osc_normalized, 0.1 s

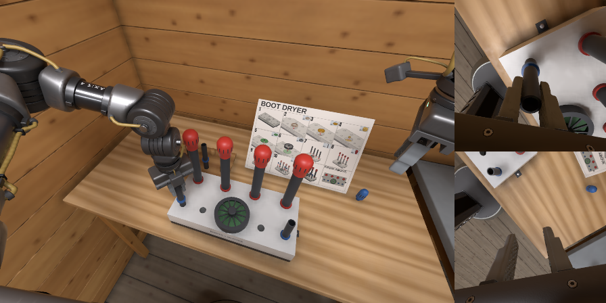R 408 -271 423, 0 -1 -100, 84 -54 0, 34. L 443 211 164, 0 -1 -100, 66 -75 0, 21. Base. Camera 129 11 694, 68 10 -73, 14 -99 0

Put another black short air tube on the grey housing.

[0.000, 0.000, 0.000, 0.000, 0.000, 0.000, 0.38, -0.002, 0.002, -0.048, 0.000, 0.000, 0.000, 1.00, 0.000, 0.000, 0.000]
